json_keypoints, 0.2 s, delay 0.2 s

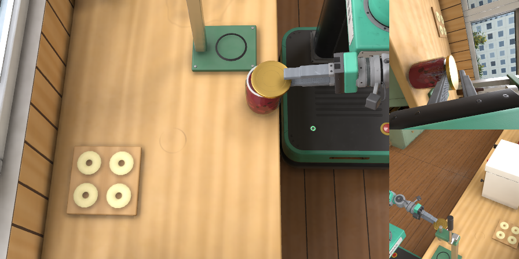R 293 -274 133, -1 -98 -18, 0 -18 98, 27. Camera 795 -377 1197, -33 -9 -94, -4 100 -9
{"arm": {"points": [294.7, -156.1, 154.9, 292.9, -269.9, 110.4, 293.0, -278.3, 156.3]}}

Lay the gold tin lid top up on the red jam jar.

{"arm": {"points": [294.3, -156.8, 155.6, 292.5, -268.3, 98.3, 292.6, -281.3, 169.8]}}
